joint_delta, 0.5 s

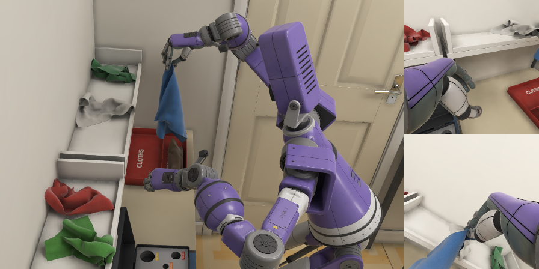R joints 149 28 -65 98 70 -93 56, 528 -28 586, 37 8 -92, 90 20 38, 0, tips 13 44 124, 21 49 125, 2 49 126, -13 46 122. L joints 116 80 -82 135 60 -49 86, 482 174 283, 15 -54 -83, -98 -15 -9, 38, tips 15 -20 124, 21 -73 125, 4 -73 125, -13 -73 122. Torso joints 375. Base. Camera 241 1267 1305, 10 -80 -59, -98 -19 9

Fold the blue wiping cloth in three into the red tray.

R423545487586481512533500t507533482i498479489m504488493 L399501475487353644638500t500500500i500500500m500500500r500500500 B500500500
